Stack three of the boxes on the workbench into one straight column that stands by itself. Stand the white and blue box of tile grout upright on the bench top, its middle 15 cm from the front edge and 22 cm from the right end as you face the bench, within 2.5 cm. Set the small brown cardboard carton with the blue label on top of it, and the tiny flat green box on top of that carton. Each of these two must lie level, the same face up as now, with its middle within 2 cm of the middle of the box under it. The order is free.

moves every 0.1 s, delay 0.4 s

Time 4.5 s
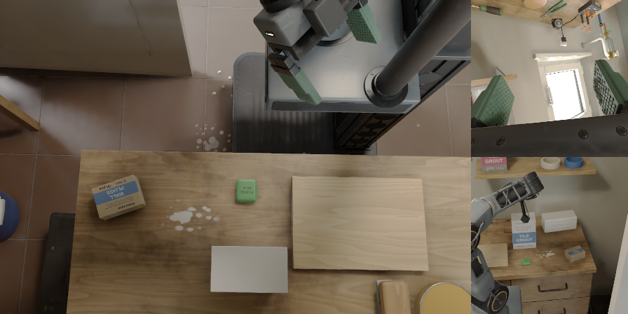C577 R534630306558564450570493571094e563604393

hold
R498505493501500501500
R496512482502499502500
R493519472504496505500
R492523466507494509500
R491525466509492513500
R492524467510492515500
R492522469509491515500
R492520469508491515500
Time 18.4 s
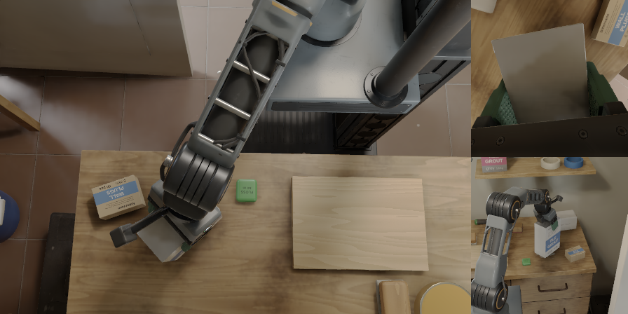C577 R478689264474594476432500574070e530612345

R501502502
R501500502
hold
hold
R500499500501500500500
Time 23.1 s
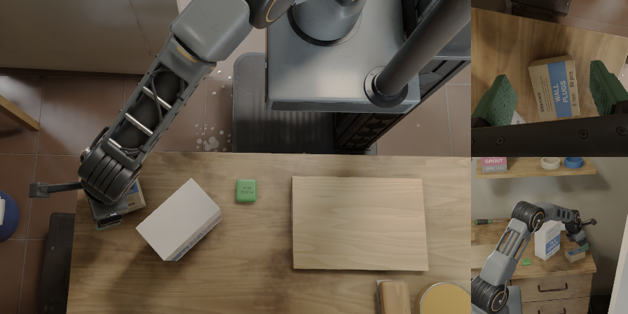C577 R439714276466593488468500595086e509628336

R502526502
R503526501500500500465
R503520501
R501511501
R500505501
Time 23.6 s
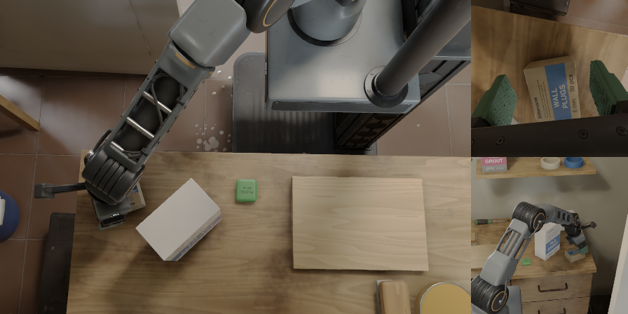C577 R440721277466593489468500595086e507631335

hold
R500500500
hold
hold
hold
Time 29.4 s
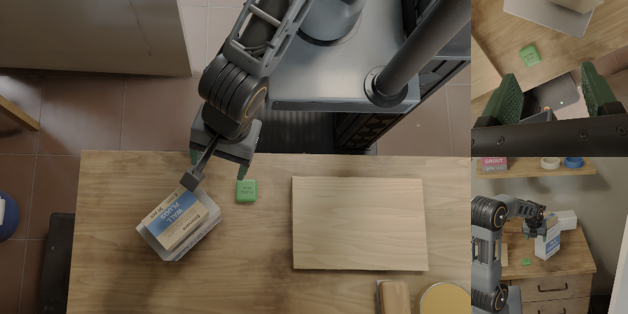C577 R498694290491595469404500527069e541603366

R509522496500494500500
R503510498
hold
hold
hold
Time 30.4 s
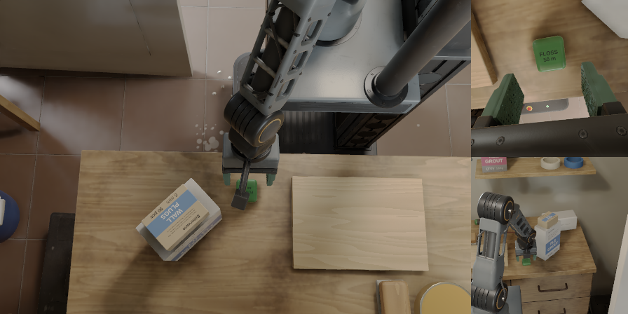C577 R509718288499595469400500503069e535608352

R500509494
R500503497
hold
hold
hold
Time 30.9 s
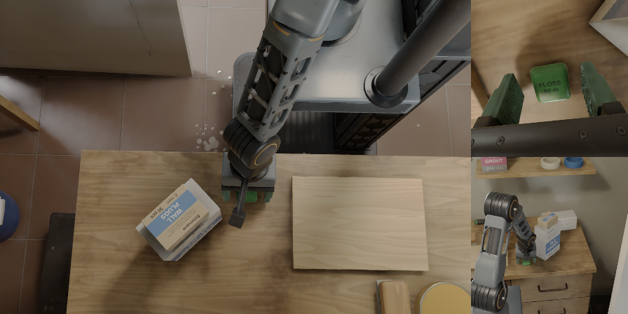C577 R508728281499595469400501504068e532613343

hold
hold
R500486501
R501471503500502500490
R503457507500506500500
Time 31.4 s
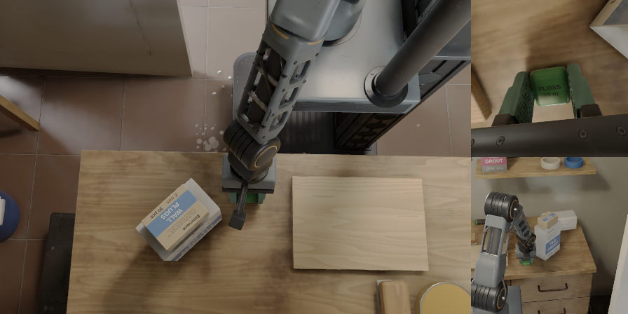C577 R508728281499595469400501504041e531613342

R504450509501510500500
R499445506501512500500
R493444502500513501500
R487445496500513501500
R484445493500514500500
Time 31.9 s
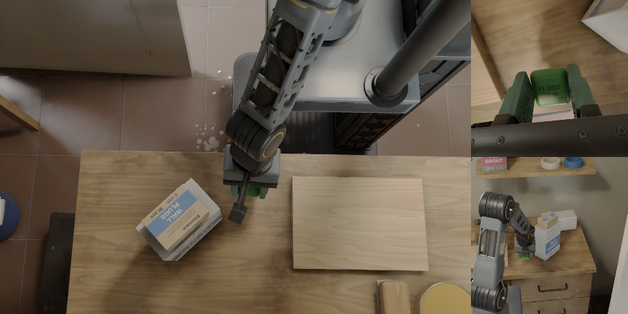C577 R509712283497595469401501512041e538607354

R482446490501514500500
R480448488500515500500
R478453486500516500500
R476461485500518500500
R472475481500520501500
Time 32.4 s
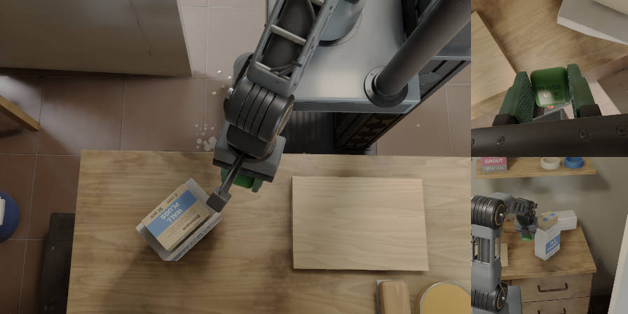C577 R503683282490595471406500535041e543603366

R467489476500520501500
R464500473500517501500
R464506473500513500500
R473508480499508500500
R484508488499504501500
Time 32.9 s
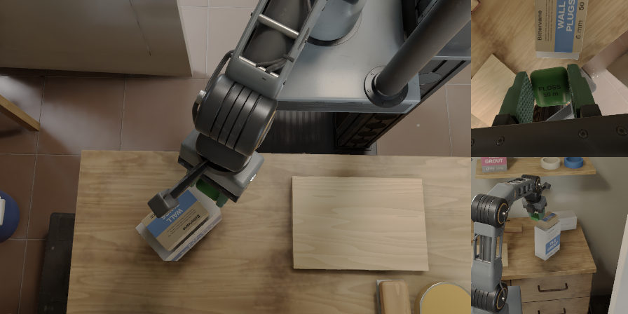C577 R490666273481595476423500564041e539605358

R494504495
hold
hold
hold
R500504500
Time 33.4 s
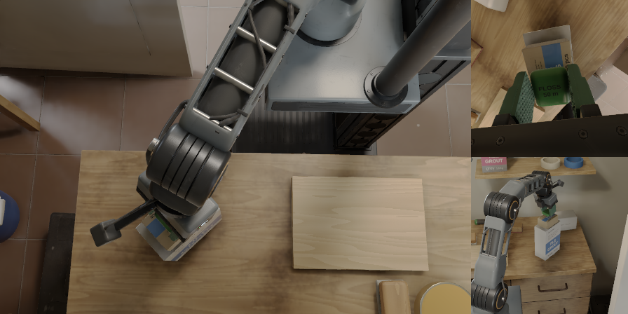C577 R478669264477595479432500574041e531611347

R500507500
R500510500
R500509501500501499500
R500507501
R500504500
hold
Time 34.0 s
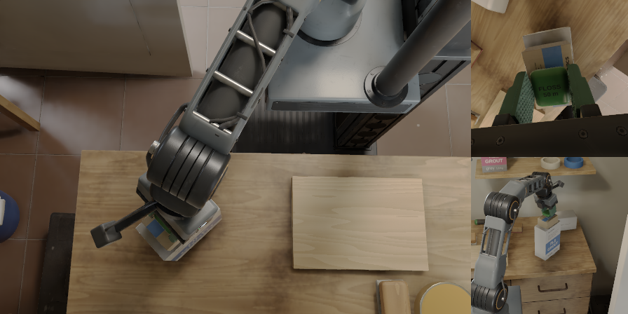C577 R478671264477595479432500574041e531611347

hold
R500503500501500500524
R500504500
hold
hold
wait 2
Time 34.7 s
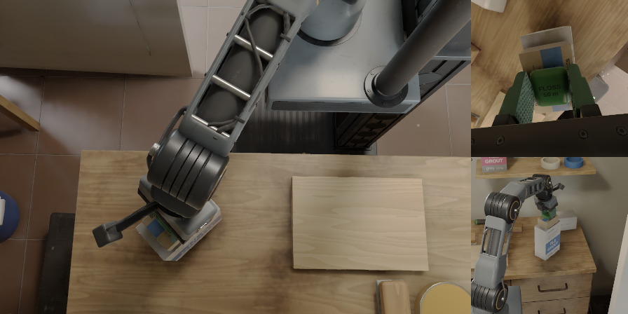C577 R478673264478595479433501574041e531611347

hold
hold
R501490501
R503479504500500500529
R509468509
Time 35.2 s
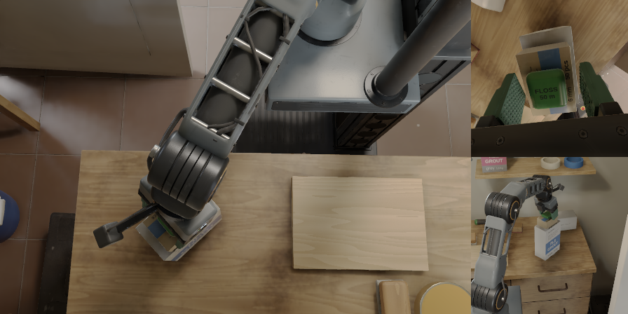C577 R478674264478595479433501574065e531611346

R514465516
R520467522
R524473526
R524481526
R521487523500500500500
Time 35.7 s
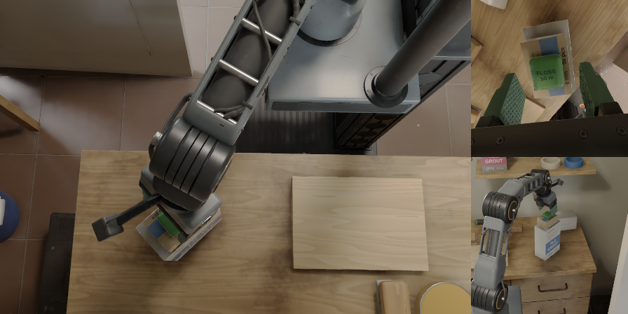C577 R481662268478595479433501574068e534608351

R515492516
R509496510
R504499505
R501500502
hold
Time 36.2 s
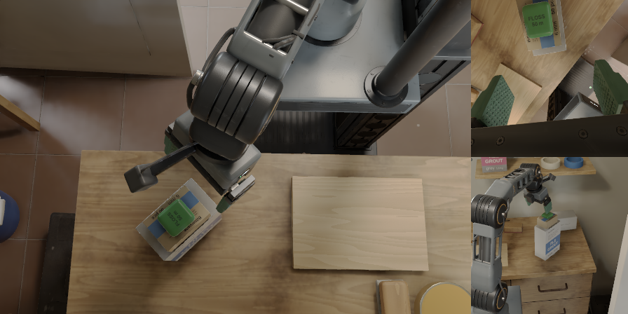C577 R493653280478595479433501574094e543603365

hold
hold
hold
hold
hold
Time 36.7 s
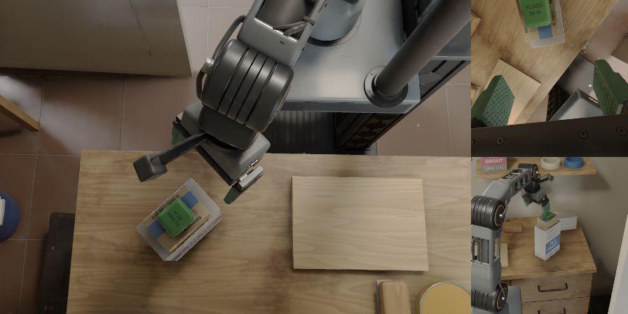C577 R494653281478595479433501574094e543603366

hold
hold
hold
hold
hold
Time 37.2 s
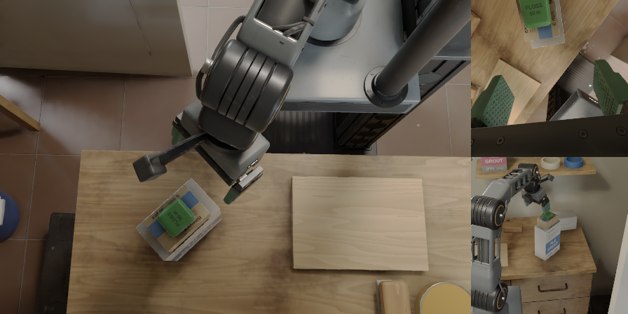C577 R494653281478595479433501574094e543603366

done
